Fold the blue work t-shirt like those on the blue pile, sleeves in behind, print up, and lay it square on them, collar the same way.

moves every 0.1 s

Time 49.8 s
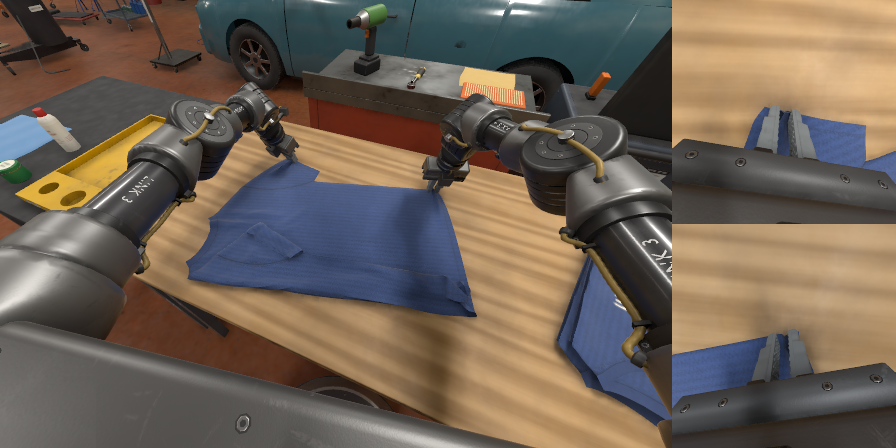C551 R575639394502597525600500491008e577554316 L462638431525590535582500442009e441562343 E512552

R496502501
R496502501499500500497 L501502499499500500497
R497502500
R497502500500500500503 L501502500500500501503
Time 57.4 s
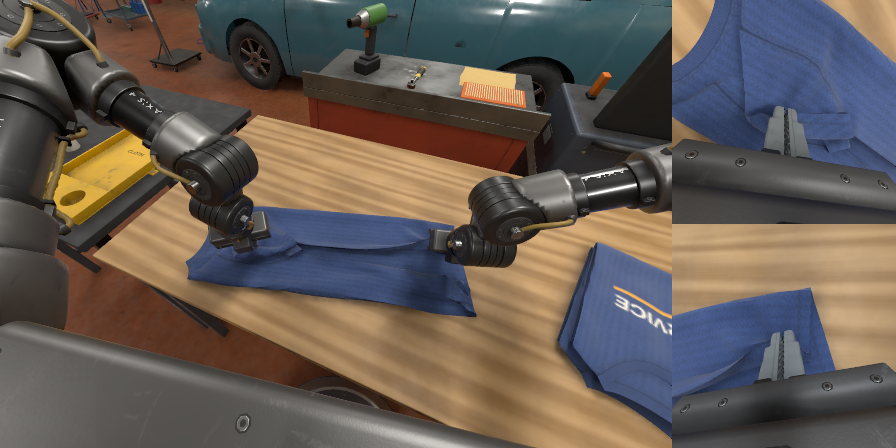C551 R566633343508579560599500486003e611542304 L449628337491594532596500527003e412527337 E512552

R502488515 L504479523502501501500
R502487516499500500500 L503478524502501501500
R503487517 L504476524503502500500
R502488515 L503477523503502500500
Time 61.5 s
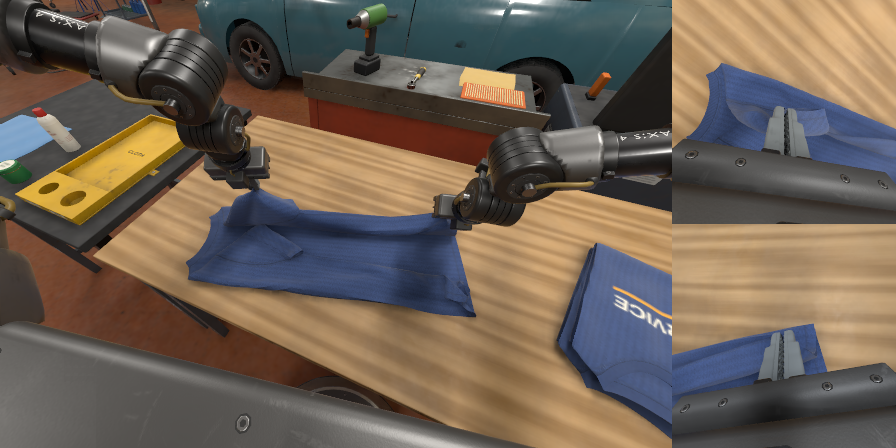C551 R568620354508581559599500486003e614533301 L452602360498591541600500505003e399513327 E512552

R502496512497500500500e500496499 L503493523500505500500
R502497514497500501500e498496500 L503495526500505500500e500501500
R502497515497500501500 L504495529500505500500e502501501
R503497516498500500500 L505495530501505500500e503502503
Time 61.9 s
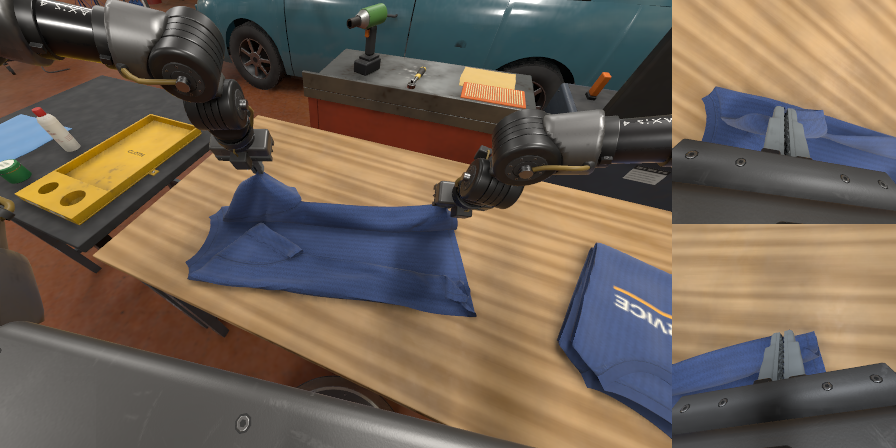C551 R569618360508583555599500486003e613531301 L454599371501592540600500497003e399513327 E512552

R503498517498500500500 L505495531501505500500
R502498517497500500500 L504496531500505500500
R502498517497500500500 L504497531500505499500
R502498516498500500500 L504497529501505499500
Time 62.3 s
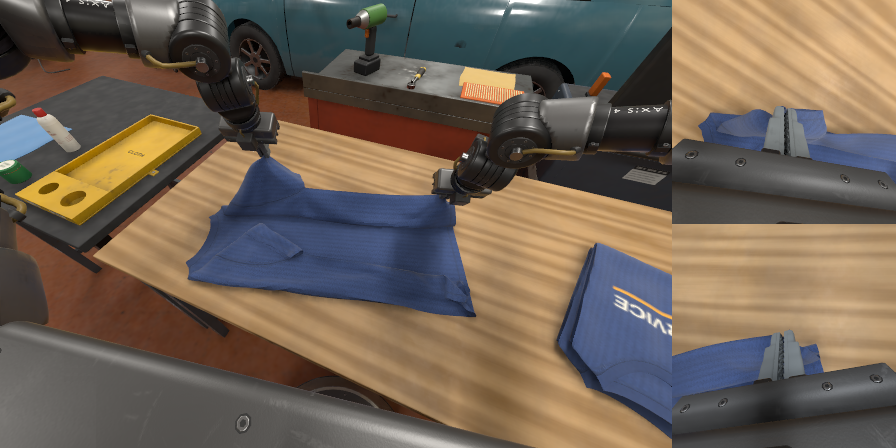C551 R570617368508585552599500486003e611531302 L455598385504592540599500490003e402516329 E512552

R502498514498500501500 L504497526501505500500
R502498512498500501500 L504496522501506500500
R502499511498500500500 L503497518501506500500
R501499508497500500500 L502499513500505500500
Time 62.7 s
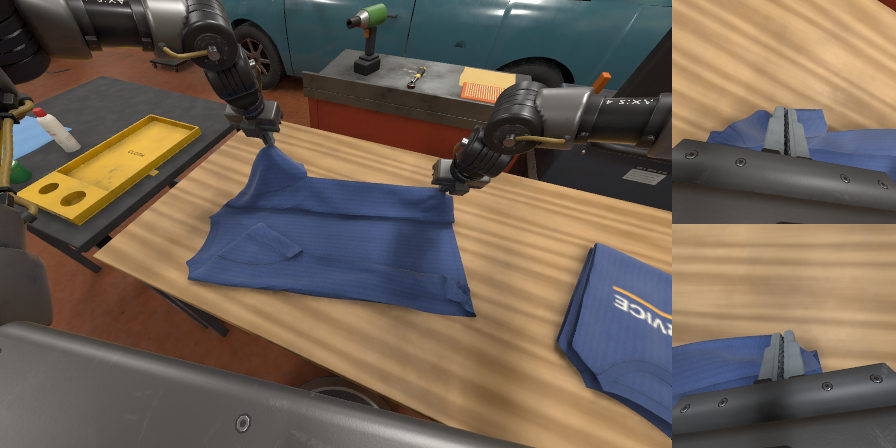C551 R571617373507587549599500486003e609532304 L457596395508591540598500482003e404517331 E512552

R500499504 L500500508500504500500
R500500500 L500500502
R500501497501500500500 L500500496500499500500
R500502495502500500500 L499501490500497500500
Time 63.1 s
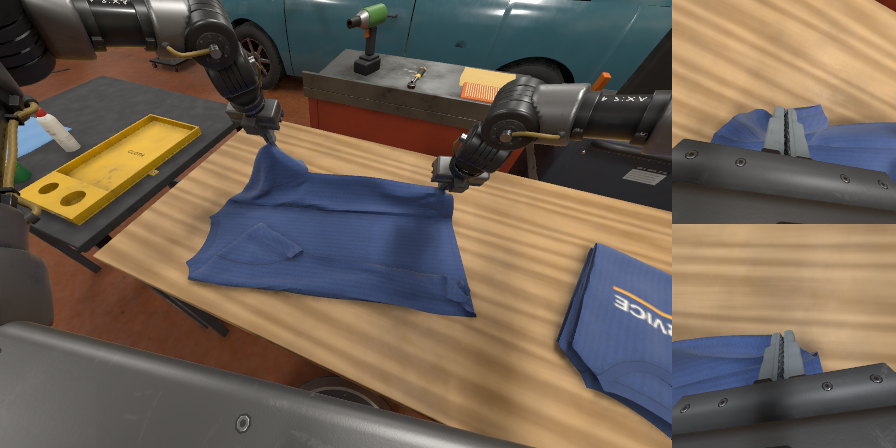C551 R571617374507588548599500486003e608532304 L457597396509591540598500479003e405518331 E512552

R500502493503500499500 L498502486500496500500
R499503490 L497504482500497500500e494496496
R498504489502500500500 L497505479500497500500
R498504488502500500500 L497506478500497500500
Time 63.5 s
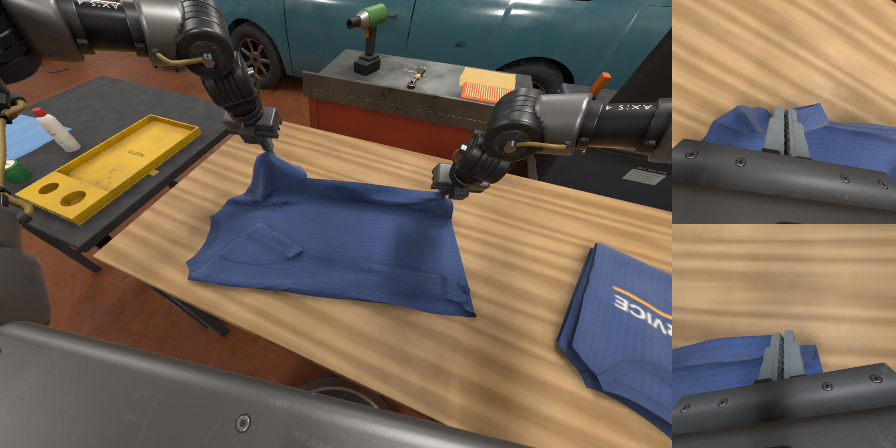C551 R570618370507586551599500486003e610533303 L456598389507591541599500484003e402517330 E512552

R498504488502500500500 L497506477500497500500
R499504488502500499500 L497506477499497500500
R499504488503500499500 L497506478499496500500
R498504488503500500500 L497506477500495500500
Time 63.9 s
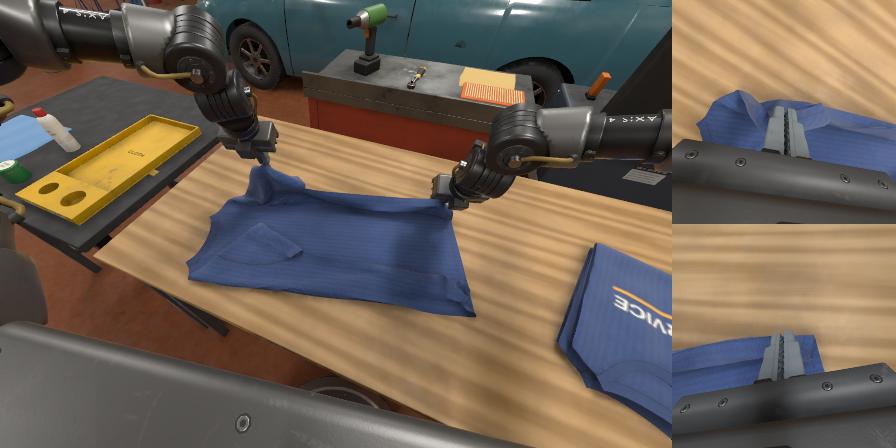C551 R570620365508584554599500486003e612534302 L455601379505591540599500489003e399517329 E512552

R498504488503500500500 L497507476500494501500
R498505486503500499500 L496507474500493501500
R498505485503500499500e500500500 L496508472500493500500e502496499
R498504485503500499500 L496509471499493500500
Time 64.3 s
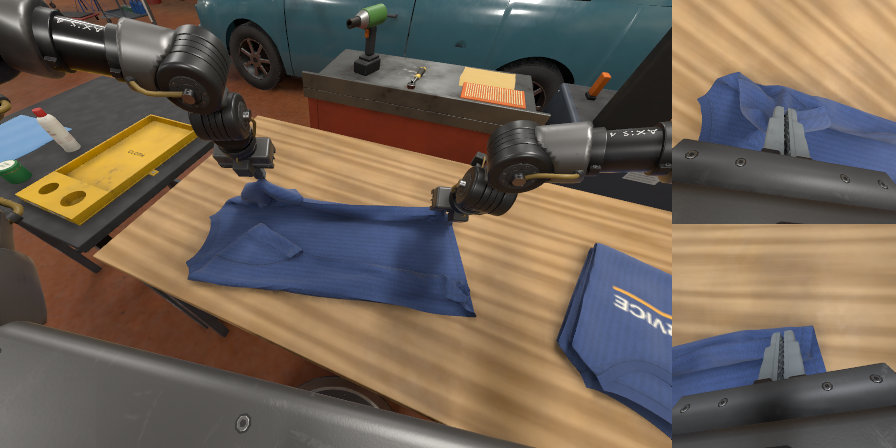C551 R569622359508581558599500486003e613535301 L453604368500591541600500499003e399516328 E512552

R498504485503500500500 L496509470499493500500
R498505485503500500500 L496510472500493500500
R499505486503500499500 L497511474500493500500
R498505488503500499500 L497511477499493500500
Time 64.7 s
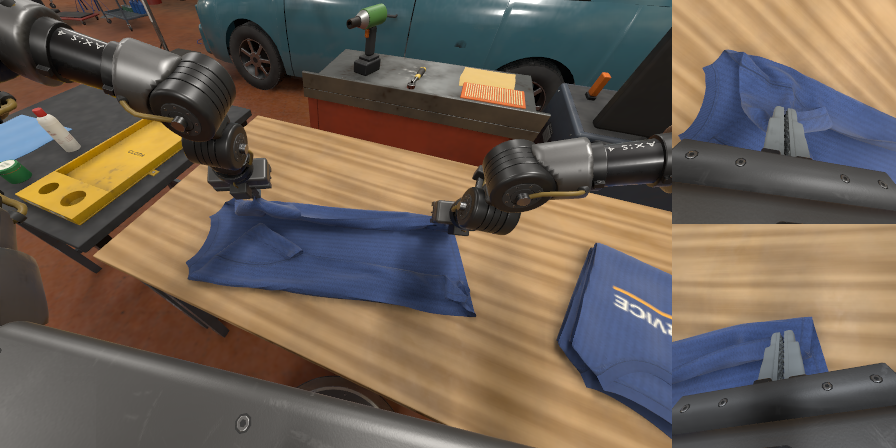C551 R568624353509578561599500486003e613536302 L451608356496591541600500509003e401516329 E512552

R498505490503500500500 L497511480499493500500
R499506492502500500500 L497513484500495501500
R499507493501500499500 L498515486500496501500
R499509493501500499500 L499517487499497500500
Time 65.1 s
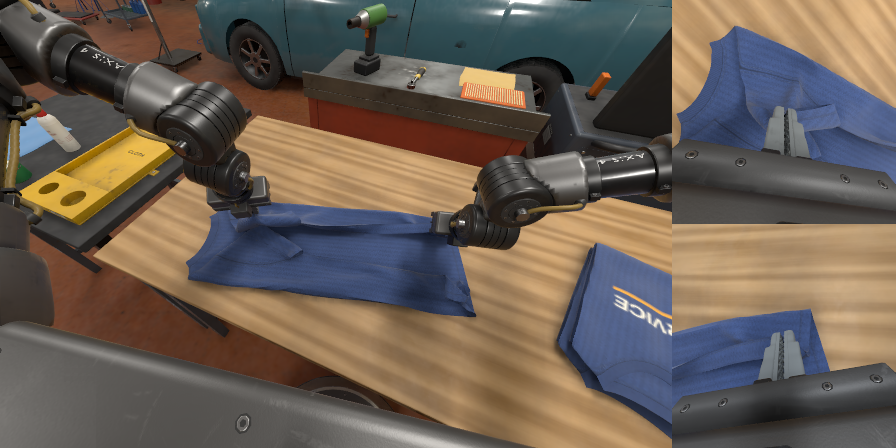C551 R567627350509576564599500486003e613538303 L450614349493591540598500517003e406518332 E512552

R499509493 L498519488499497500500e512509507
R499509494501500500500 L498521488500497500500
R499510495 L499521489500496500500
R500510495 L499520490500496500500
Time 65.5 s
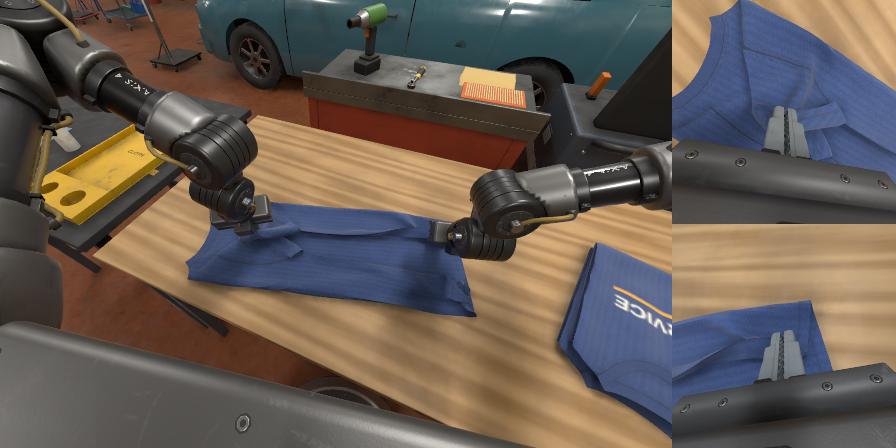C551 R567631347509575565599500486003e612542304 L450622344491591539598500522003e412523336 E512552

R500509495501500500500 L498520491500497500500
R499508496 L498519492500497500500
R499508496 L499516493500497500500
R500507497501500500500e497503503 L499513494500497500500
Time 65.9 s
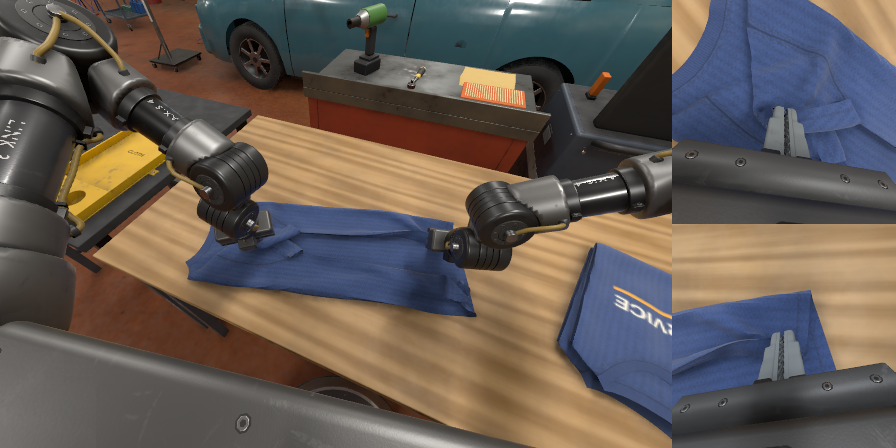C551 R567634345509575566599500486003e612545304 L449631341489591539596500527003e417530339 E512552

R500504498e497501503 L500510496500497500500
R500502498 L500506498
hold
hold
